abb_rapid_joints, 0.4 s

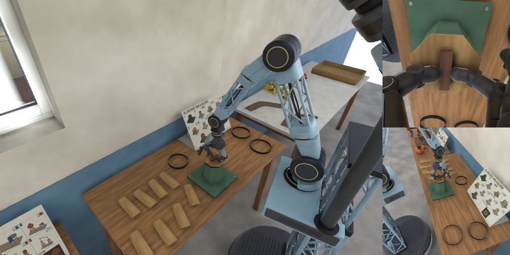R joints 1 22 -5 133 3 26 8, 518 -42 176, -1 -1 -100, 96 -28 0, 13, tips 0 -21 157, 30 95 176, 0 16 160, -30 95 177. Torso joints 558. Base. Camera 166 912 1130, 38 -71 -59, -88 -48 2
MoveAbsJ [0.8,21.6,-4.8,132.9,3.1,25.9,8.0], vmax, fine, tool0;
g_MoveTo 13.0;
Set_thumb [0.0,-20.6,157.5];
Set_index [30.3,95.2,175.6];
Set_middle [0.0,15.6,160.0];
Set_ring [-30.3,94.9,176.7];
Set_torso [557.7];
Set_base [0.0,0.0,0.0];

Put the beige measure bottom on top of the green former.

MoveAbsJ [1.1,21.6,-4.5,132.9,3.4,25.5,7.7], vmax, fine, tool0;
g_MoveTo 0.0;
Set_thumb [0.0,-16.0,155.4];
Set_index [30.3,95.3,175.5];
Set_middle [0.0,7.7,156.5];
Set_ring [-30.3,95.2,176.0];
